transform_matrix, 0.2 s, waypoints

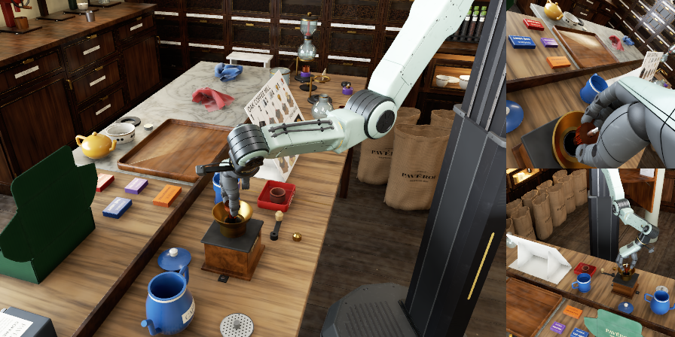R 639 122 187, 1 0 -100, 5 -100 0, 31, tips 19 29 149, 32 79 150, 8 80 150, -13 52 67. Base. Camera 697 994 817, -11 -85 -52, -99 13 0
matrix: 0.999 0.047 0.007 0.639 0.047 -0.999 -0.002 0.122 0.007 0.003 -1.000 0.187; gripper: 0.031; thumb: 0.019 0.029 0.149; index: 0.032 0.079 0.150; middle: 0.008 0.080 0.150; ring: -0.013 0.052 0.067
base: 0.000 0.000 0.000

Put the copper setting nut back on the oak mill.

matrix: 0.998 0.055 0.008 0.640 0.055 -0.998 -0.002 0.122 0.008 0.003 -1.000 0.188; gripper: 0.016; thumb: 0.020 0.034 0.148; index: 0.031 0.075 0.149; middle: 0.008 0.078 0.149
